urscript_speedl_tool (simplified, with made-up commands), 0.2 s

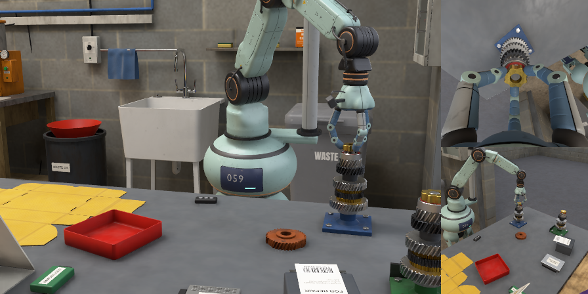R 327 270 1231, 0 100 0, -15 0 99, 33, tips 0 -23 145, 23 13 146, -21 12 145. Base. Camera 487, 0 22 98, 100 1 0

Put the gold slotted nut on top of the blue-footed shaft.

speedl(in_tool([-0.001, 0.002, 0.012, 0.00, 0.00, 0.00]), a=5)
rq_move(222)
set_thumb([0.000, 0.000, 0.000])
set_index([0.000, 0.000, 0.000])
set_middle([0.000, 0.000, 0.000])
set_base([0.000, 0.000, 0.00])
